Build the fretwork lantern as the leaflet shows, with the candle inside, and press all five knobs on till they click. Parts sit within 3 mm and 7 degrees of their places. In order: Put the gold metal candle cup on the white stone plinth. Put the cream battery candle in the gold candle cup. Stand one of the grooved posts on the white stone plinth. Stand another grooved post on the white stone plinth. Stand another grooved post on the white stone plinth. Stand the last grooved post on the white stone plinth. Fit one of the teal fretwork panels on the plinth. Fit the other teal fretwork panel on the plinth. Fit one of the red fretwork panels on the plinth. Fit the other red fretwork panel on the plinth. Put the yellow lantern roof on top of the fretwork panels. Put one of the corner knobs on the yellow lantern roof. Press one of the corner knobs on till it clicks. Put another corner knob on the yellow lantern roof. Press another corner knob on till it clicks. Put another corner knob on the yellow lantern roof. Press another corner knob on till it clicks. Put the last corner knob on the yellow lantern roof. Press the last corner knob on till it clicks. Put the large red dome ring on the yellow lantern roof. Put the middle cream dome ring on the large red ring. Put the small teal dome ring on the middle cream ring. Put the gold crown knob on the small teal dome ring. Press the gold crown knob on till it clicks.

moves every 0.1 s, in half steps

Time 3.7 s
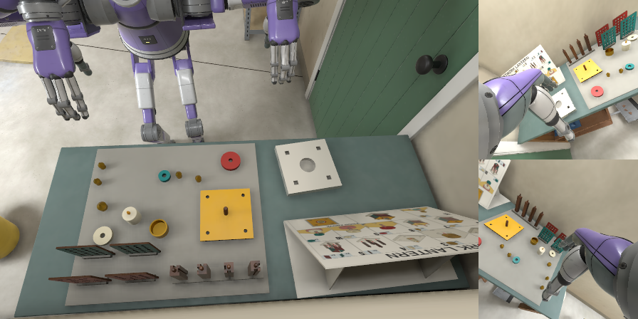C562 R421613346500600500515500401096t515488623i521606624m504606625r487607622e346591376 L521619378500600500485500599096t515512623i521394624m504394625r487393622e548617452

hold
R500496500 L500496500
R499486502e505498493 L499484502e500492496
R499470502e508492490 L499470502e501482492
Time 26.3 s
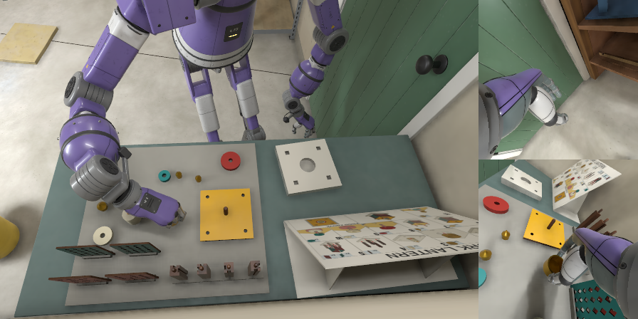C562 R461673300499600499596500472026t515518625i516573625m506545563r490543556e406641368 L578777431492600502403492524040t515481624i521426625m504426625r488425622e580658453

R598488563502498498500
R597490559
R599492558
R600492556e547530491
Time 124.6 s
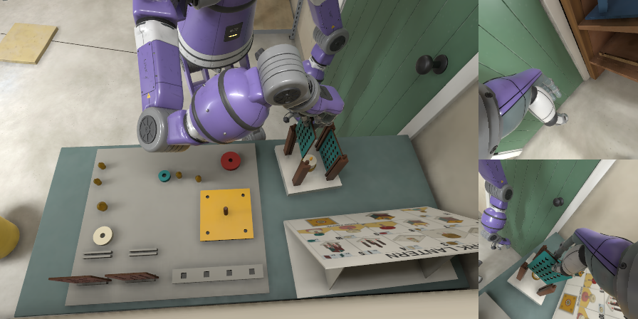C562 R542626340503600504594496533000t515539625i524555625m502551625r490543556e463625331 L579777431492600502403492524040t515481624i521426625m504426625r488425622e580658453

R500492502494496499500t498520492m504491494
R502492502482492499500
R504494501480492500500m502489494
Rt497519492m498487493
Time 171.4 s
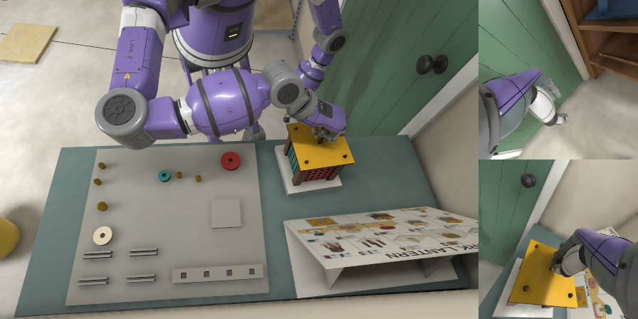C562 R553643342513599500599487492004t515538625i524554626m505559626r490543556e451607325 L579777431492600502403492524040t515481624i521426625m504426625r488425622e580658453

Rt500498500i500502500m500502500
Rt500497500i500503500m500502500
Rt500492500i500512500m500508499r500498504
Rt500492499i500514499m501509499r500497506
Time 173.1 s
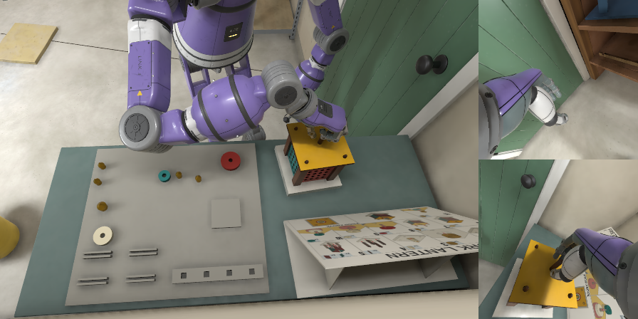C562 R553643342513599501599487492023t515528625i524566625m506566625r490540566e454624330 L579776431492600502403492524040t515481624i521426625m504426625r488425622e580658453

Re533580546
Re540574551
Re546570556
Re551566563
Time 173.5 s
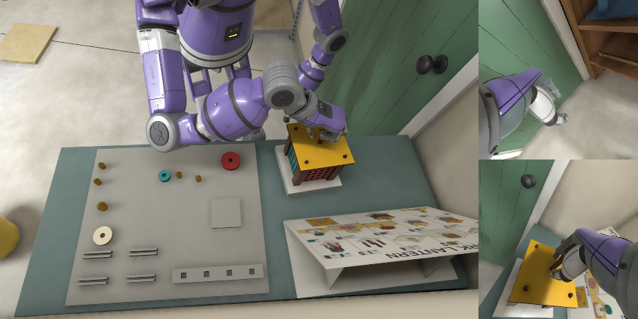C562 R553643342513599501599487492023t515528625i524566625m506566625r490540566e462640341 L579776431492600502403492524040t515481624i521426625m504426625r488425622e580658453

Re556558567
Re542536547
hold
R500500500
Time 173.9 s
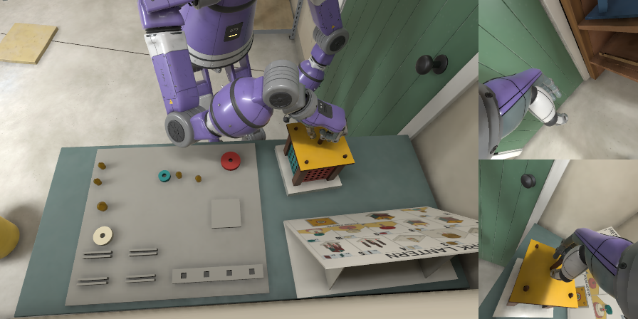C562 R553643342513599501599487492023t515528625i524566625m506566625r490540566e470649350 L578777431492600502403492524040t515481624i521426625m504426625r488425622e580658453

hold
hold
R502474500t500497500i500503500m500503500e499478474
R496450499e492454451
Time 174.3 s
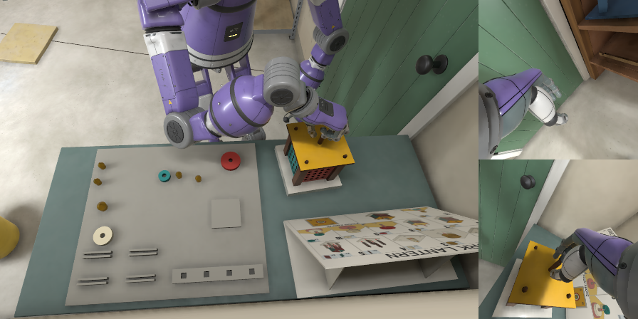C562 R553640342513599500599487492026t515526625i524567625m506568625r490540566e470647348 L578777431492600502403492524040t515481624i521426625m504426625r488425622e580658453

R466452494500500502500e467454447
R433472491501500504500e445476468
R412502487501500504500
R404526486501502504500
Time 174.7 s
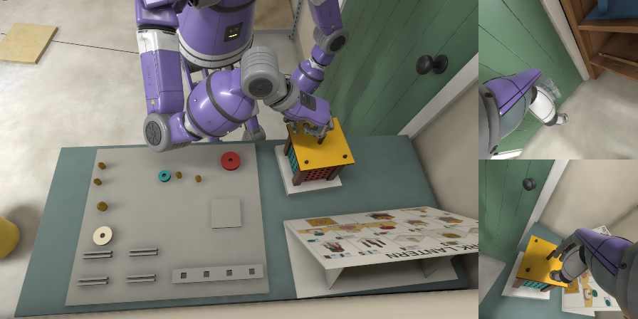C562 R539636340511599500599489491029t514525625i524569625m506569625r490540566e460641341 L579776431492600502403492524040t515481624i521426625m504426625r488425622e580658453

R399544485501502506500
R401548484499500506500
R405550484499500506500
R405552484501500506500
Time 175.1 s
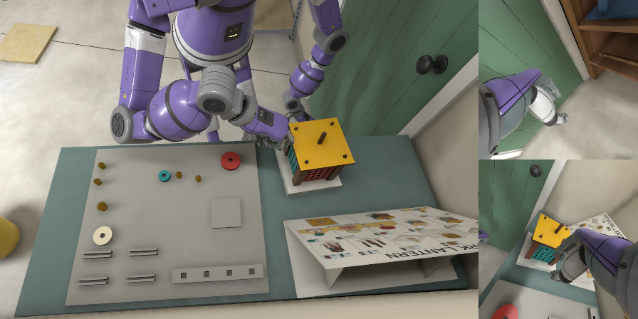C562 R519646337508600500599492491029t514525625i524569625m506569625r490540566e437645348 L579777431492600502403492524040t515481624i521426625m504426625r488425622e580658453

R406554486501500506500
R408554485e401494558
R406556486499502506500e404490563
R406556486499502506500e411482564
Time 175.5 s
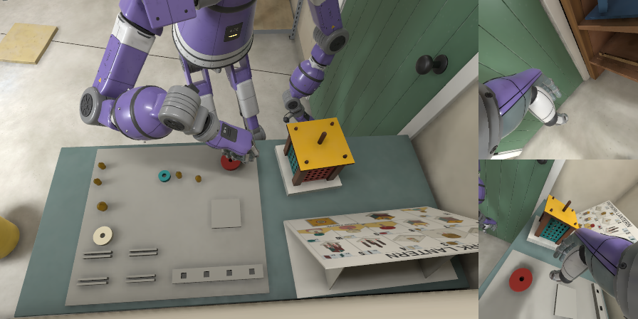C562 R499657334504600500599496490029t514525625i524569625m506569625r490540566e416644360 L578777431492600502403492524040t515481624i521426625m504426625r488425622e580658453

R406556486499502506500e417474565
R409556485501500506500e429472563
R416552486501500506500e444476558
R424546488
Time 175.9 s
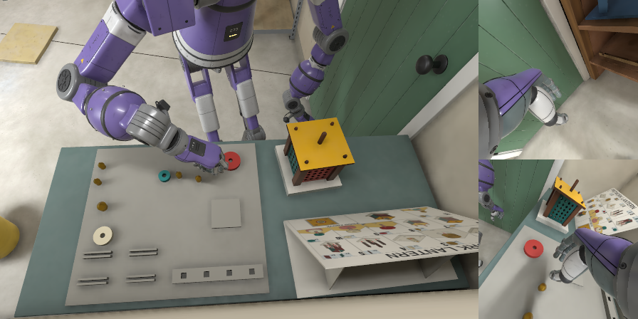C562 R480668331501600500599499490029t514525625i524569625m506569625r490540566e400639373 L579776431492600502403492524040t515481624i521426625m504426625r488425622e580658453

R441538489
R456528492498502502500
R477514496
hold
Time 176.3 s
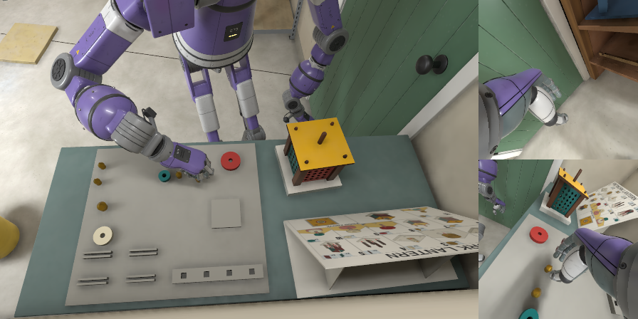C562 R472673329500600499599500489029t514525625i524569625m506569625r490540566e396637380 L578776431492600502403492524040t515481624i521426625m504426625r488425622e580658453

hold
hold
R504516501
R508532500
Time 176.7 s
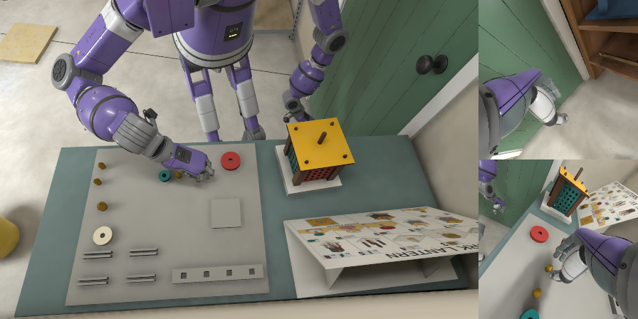C562 R473676330500600500599500489029t514525625i524569625m506569625r490540566e396637380 L579776431492600502403492524040t515481624i521426625m504426625r488425622e580658453

R506542501502498500500
R502540500
R500534500
R500524500
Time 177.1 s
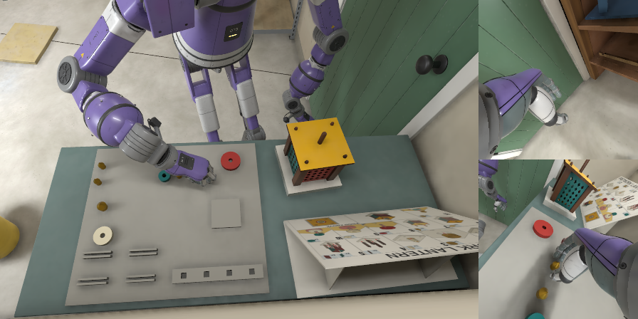C562 R474683330500600500599500490029t514525625i524569625m506569625r490540566e398640381 L579776431492600502403492524040t515481624i521426625m504426625r488425622e580658453

R500514500
hold
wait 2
Rt501507500i500496500m500495500
hold
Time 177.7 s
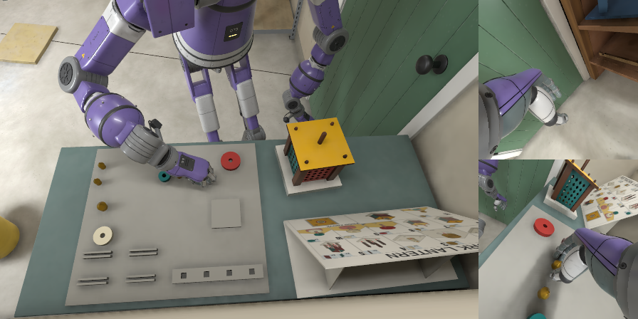C562 R474684329500600500599500490027t515526625i524568625m506568625r490540566e398640381 L579776431492600502403492524040t515481624i521426625m504426625r488425622e580658453

Rt500506500i500495500m500495500
Rt500505500i500495500m500495500
Rt500505500i500495500m500495500
Rt500505500i500495500m500495500
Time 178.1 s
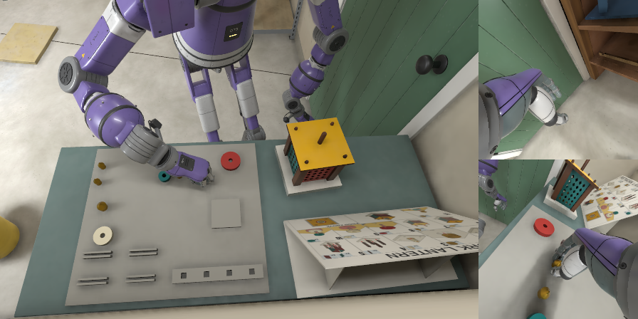C562 R474684329500600500599500490013t515533625i524561625m506561625r490540566e398640381 L579777431492600502403492524040t515481624i521426625m504426625r488425622e580658453

Rt500506500i500495500m500495500
Rt500503499i500499500m500499500
Rt500507498i499498499m500498499r500500499
Rt501511496i499496498m500496497r500500497
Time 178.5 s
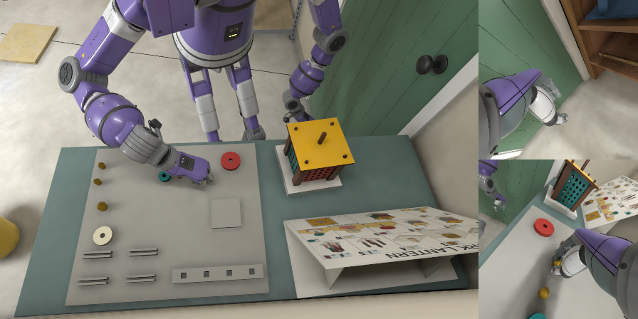C562 R474684329500600500599500490010t515535625i524560626m506559626r490540566e398640381 L579777431492600502403492524040t515481624i521426625m504426625r488425622e580658453

Rt501513495i499495498m500495497
Rt501512496r500500497
R500496500i499494498r500500497
R500492500t500510497
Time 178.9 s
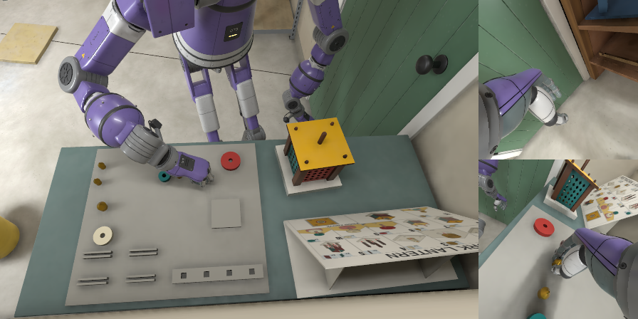C562 R474684329500600500599500490008t516537624i524560625m506559625r490540562e398640381 L579777431492600502403492524040t515481624i521426625m504426625r488425622e580658453

R500480500r500500497
R502468500
R502468500r500501497
R500484500500500502500
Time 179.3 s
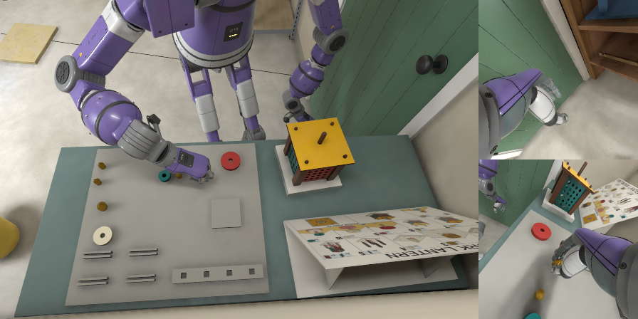C562 R474679329500600500599500490008t516537624i524559625m506559625r490540558e397638380 L579776431492600502403492524040t515481624i521426625m504426625r488425622e580658453

hold
Rr500501499
hold
R504488501
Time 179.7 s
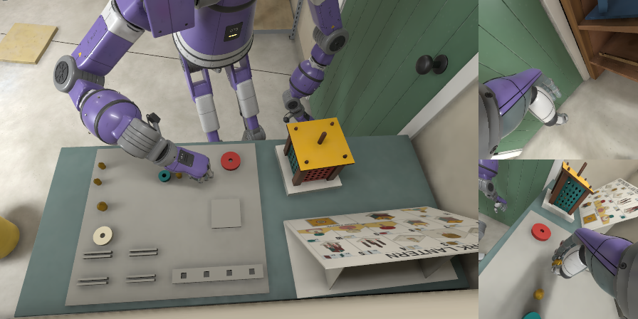C562 R474678330499600500599501490008t516537624i524559625m506559625r490542557e397638379 L579777431492600502403492524040t515481624i521426625m504426625r488425622e580658453

R515466501r500501499
R533444500500500498500
R553432500e525504450
R569430501e542510435
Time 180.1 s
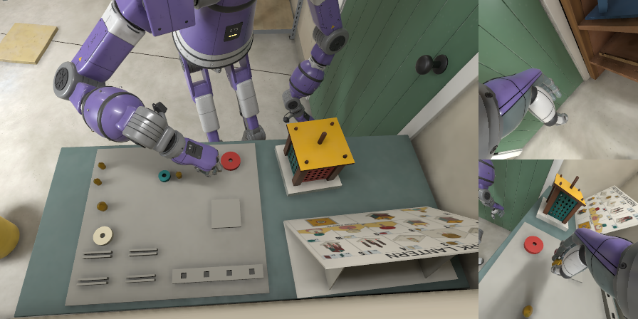C562 R482666330500600500599500490008t516537624i524559625m506559625r490543556e399638373 L578777431492600502403492524040t515481624i521426625m504426625r488425622e580658453

R580430503500500498500e557512426
R586436502e571514425
R592440503e585516424
R596446502502500498500e596514428
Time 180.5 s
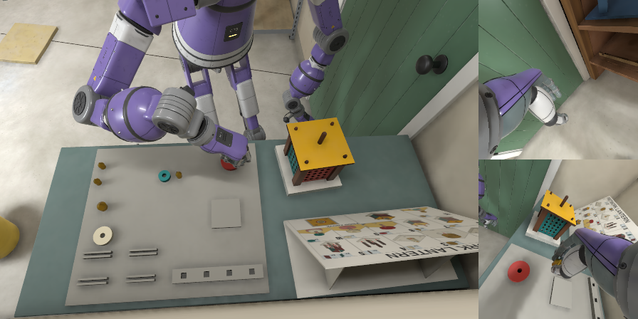C562 R500653330501600500599499490008t516537624i524559625m506559625r490543556e414640357 L579776431492600502403492524040t515481624i521426625m504426625r488425622e580658453

R596452502e602510436
R598454501499500496500
R600458503
R602462503
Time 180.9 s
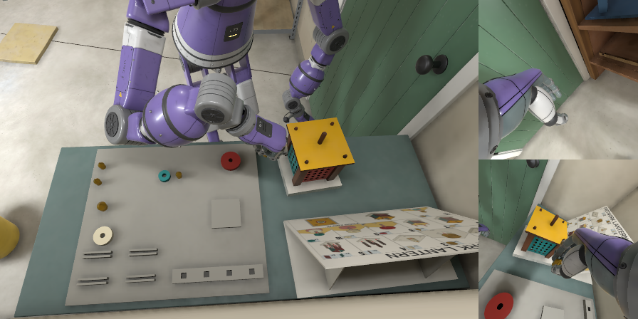C562 R521644330502600500599498490008t516537624i524559625m506559625r490543556e436641344 L579776431492600502403492524040t515481624i521426625m504426625r488425622e580658453

R602468503
R604474502500502498500
R604478502499502496500
R606486502499500496500
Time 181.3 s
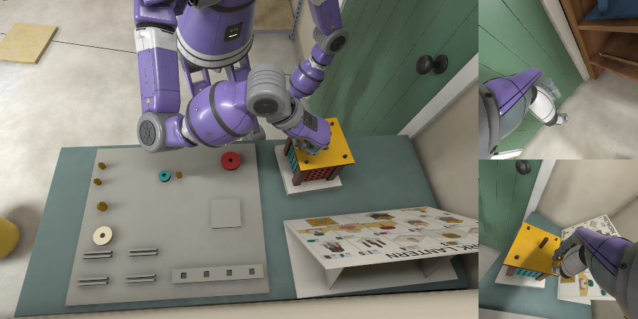C562 R543639331503600500599497489008t516537624i524559625m506559625r490543556e458637338 L579777431492600502403492524040t515481624i521426625m504426625r488425622e580658453

R606492502
R604502502
R592510503499500496500e558476497
R572520502e538482499
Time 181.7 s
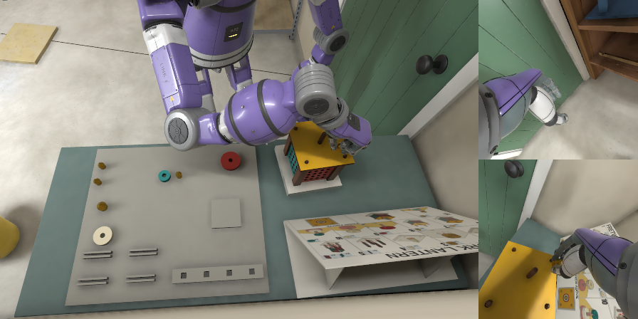C562 R563639331503600500599497490008t516537624i524559625m506559625r490543556e475633338 L578777431492600502403492524040t515481624i521426625m504426625r488425622e580658453

R547528499
R526526499
R510514498
R502502500
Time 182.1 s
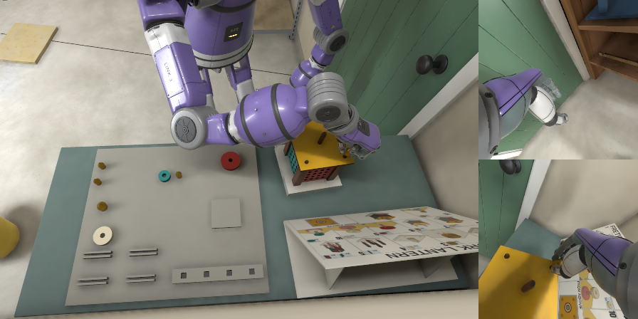C562 R568643331504600500599496490008t516537624i524559625m506559625r490543556e478632339 L579776431492600502403492524040t515481624i521426625m504426625r488425622e580658453

hold
hold
R500504500
R500508500
R500510500498500500500
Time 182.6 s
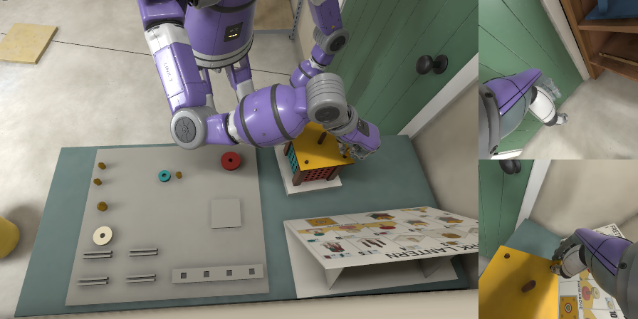C562 R568644331504600500599496489008t516537624i524559625m506559625r490543556e478633339 L579777431492600502403492524040t515481624i521426625m504426625r488425622e580658453

R500508500
R500506502
R500506500
R500506500
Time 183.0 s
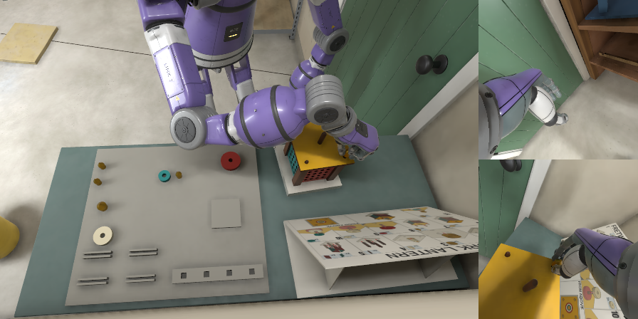C562 R568646331504600499599496489008t516537624i524559625m506559625r490543556e477634339 L579777431492600502403492524040t515481624i521426625m504426625r488425622e580658453

R500506500
R500506500
R500508500
R500510500
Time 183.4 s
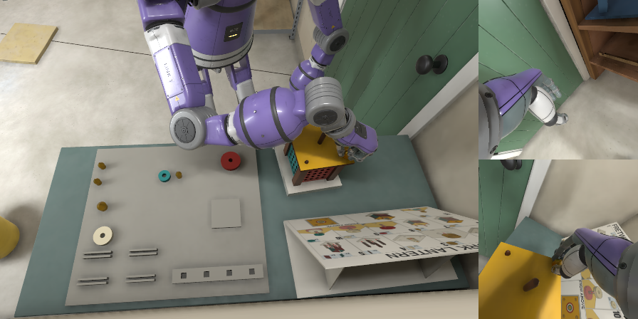C562 R568647331504600499599496489008t516537624i524559625m506559625r490543556e477634340 L579776431492600502403492524040t515481624i521426625m504426625r488425622e580658453

hold
hold
Rt499508497
Rt500503499i499498499m500498499
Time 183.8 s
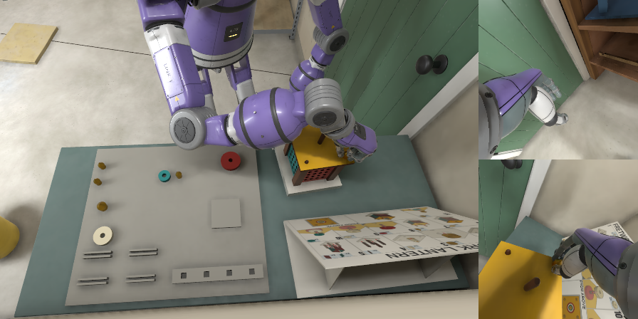C562 R568648331504600499599496489008t516537624i524559625m506559625r490543556e477634340 L579776431492600502403492524040t515481624i521426625m504426625r488425622e580658453

Rt500499500i500501500m500501500
Rt500499500
Rt500498500i500502500m500502500
Rt500498500i500502500m500502500
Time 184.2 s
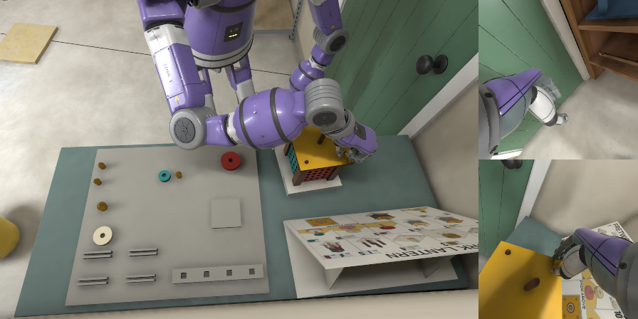C562 R568648331504600499599496489011t516535624i524561625m506561625r490543556e477634340 L579777431492600502403492524040t515481624i521426625m504426625r488425622e580658453

Rt500494500i500505500m500505500
Rt500490500i500507500m500507500r500498505
Rt499489500i500504500m500504500r500499505
Rt499491500m500502500r500499506
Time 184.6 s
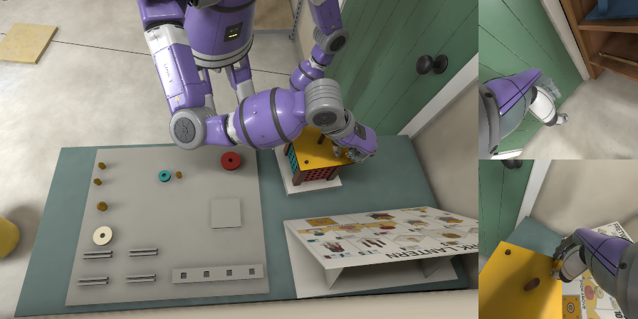C562 R568648331504600499599496489025t515528624i524567625m506567625r490541560e477634340 L579777431492600502403492524040t515481624i521426625m504426625r488425622e580658453

Rt499493500r500499505
R500494500500502498500t500496501r500499505
R498488500500502492500
R498482500500500490500t500502500
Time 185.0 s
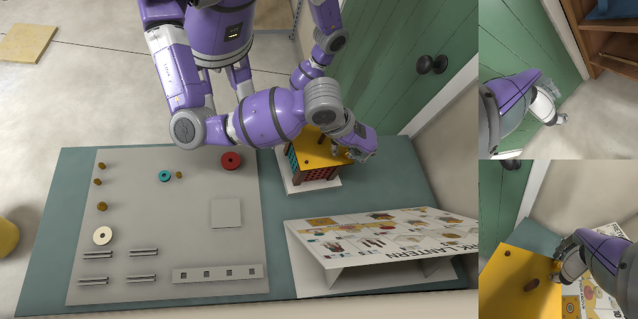C562 R568646331507600499599493489031t515521624i524567625m506567625r490540566e476635340 L579777431492600502403492524040t515481624i521426625m504426625r488425622e580658453

R498482498500500490500t500504500e484496493
R500486498498500492500t500504500e486492490
hold
hold
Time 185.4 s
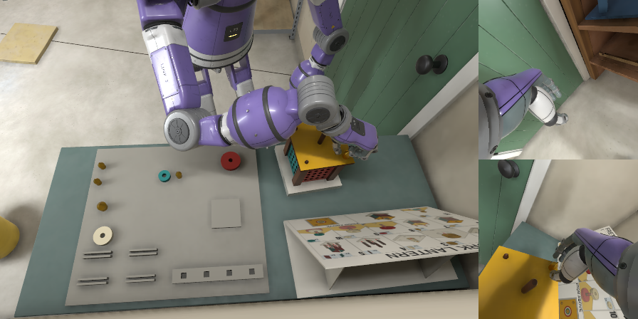C562 R568644331512599498599488489027t515526624i524567625m506567625r490540566e474634339 L579776431492600502403492524040t515481624i521426625m504426625r488425622e580658453

hold
Rt500504500i500496500m500496500
Rt500505500
Rt500505500i499495500m500496500
Rt500505500i499495500m500496500
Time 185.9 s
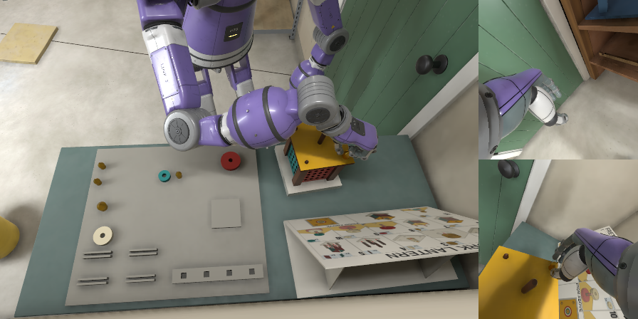C562 R568644331512599498599488489018t515530624i524563625m506563625r490540566e474634339 L579777431492600502403492524040t515481624i521426625m504426625r488425622e580658453

Rt500504500i500495500m500496500
Rt500504500i500495500m500495500
Rt500505500i500495500m500495500
Rt500505500i500495500m500495500
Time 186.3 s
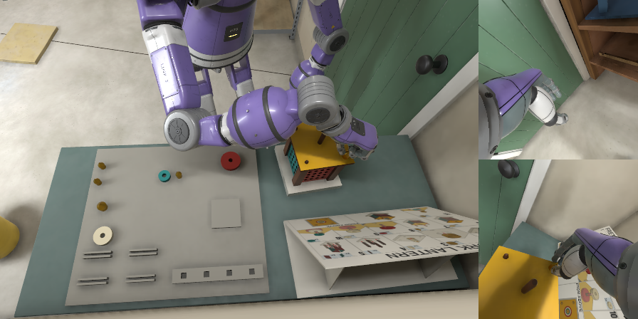C562 R568644331512599498599488489008t515535625i524557626m506558625r490540566e474634339 L579776431492600502403492524040t515481624i521426625m504426625r488425622e580658453

Rt500501500i500499500m500499500
Rt501507497i499497498m500498498r500500499
Rt501508497m500497498r500500498
R500504502t501509497i499496498m500495498r500500497
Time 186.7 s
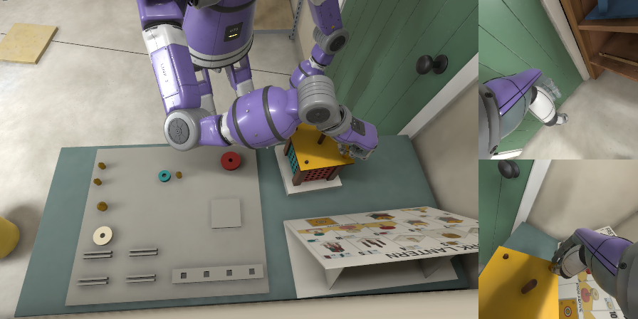C562 R568644331512599498599488489004t515537624i524556625m506558625r490540565e474634339 L579776431492600502403492524040t515481624i521426625m504426625r488425622e580658453

R500506502500498500500t500506498i500496499r500500497
R500510502
R500512500m499495498r500501498
R500516500
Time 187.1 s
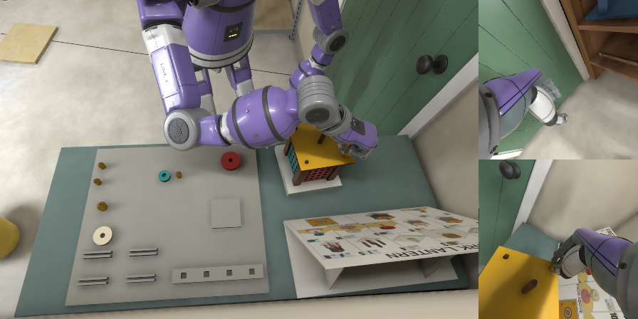C562 R569644332513599498599487490003t515538624i524554625m506557625r490541562e474634339 L579776431492600502403492524040t515481624i521426625m504426625r488425622e580658453

R500518500
R500520500
R498522500
R498520500502500502500
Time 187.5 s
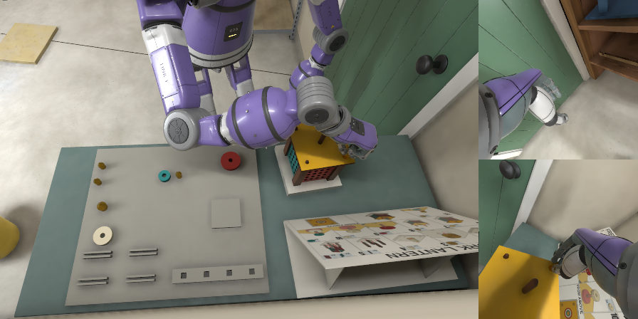C562 R569644332513599498599487490003t515538623i524554625m506557625r490541561e474635339 L578776431492600502403492524040t515481624i521426625m504426625r488425622e580658453

hold
hold
R500506500t501505499m500496499
R500492500t500502500i500499500m500498500
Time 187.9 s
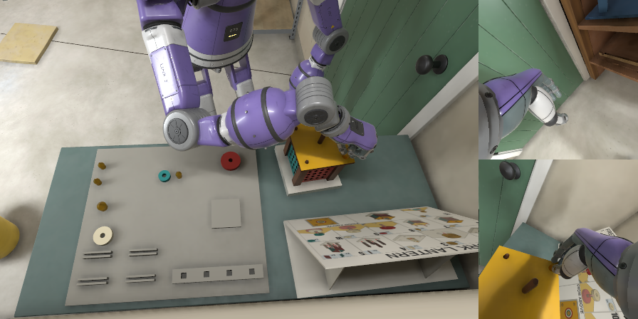C562 R568644332513599499599487490003t515538623i524554625m506558626r490541561e474635339 L578777431492600502403492524040t515481624i521426625m504426625r488425622e580658453

R500478500t500499500i500501500m500500499
R500470500m500501500e503476485
R500478500t500493500i500507500m500506500r500500502e499478486
Rt500489501i500512501m500510501r500499503
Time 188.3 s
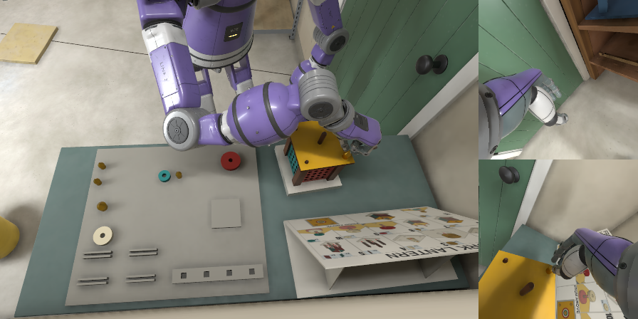C562 R568640332512599499599488490006t515536623i524556625m506559625r490541561e474631337 L579776431492600502403492524040t515481624i521426625m504426625r488425622e580658453

Rm500508500r500499504
hold
hold
Rt500499500r500500501
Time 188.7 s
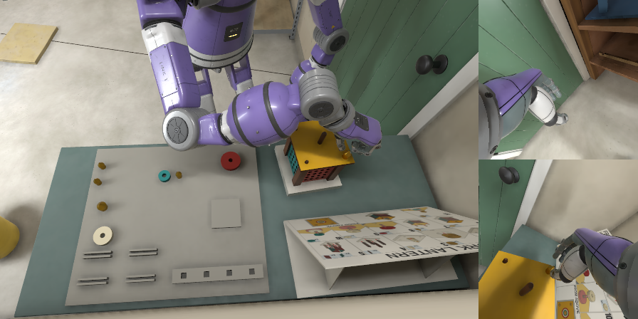C562 R568639332512599499599488490024t515527624i524567626m506567625r490540565e474631336 L579776431492600502403492524040t515481624i521426625m504426625r488425622e580658453

Rt500499500e514520518
Re529536535
Re535542544
R500500500e537538546
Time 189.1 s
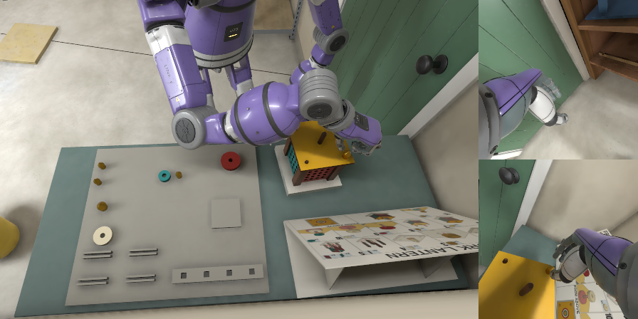C562 R569639332513599499599487490025t515527624i524567626m506567625r490540566e479637342 L579776431492600502403492524040t515481624i521426625m504426625r488425622e580658453

Re532528537
hold
hold
hold
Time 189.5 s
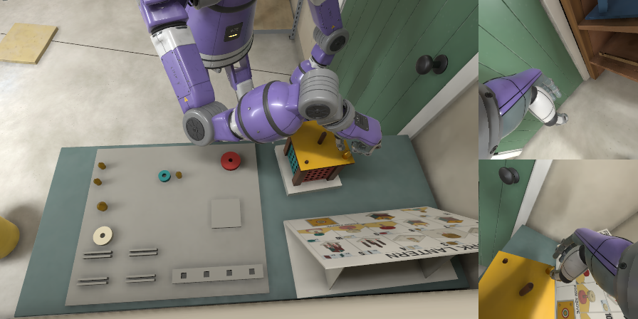C562 R568639332512599499599488490025t515527624i524567626m506567625r490540566e483640347 L578776431492600502403492524040t515481624i521426625m504426625r488425622e580658453

R479488496500502500500t500498500i499502500m501502500e478490480
R455478490500506502500e450480461
R422488485500510502500e421488460
R401508484501514504500i500501500e409510483
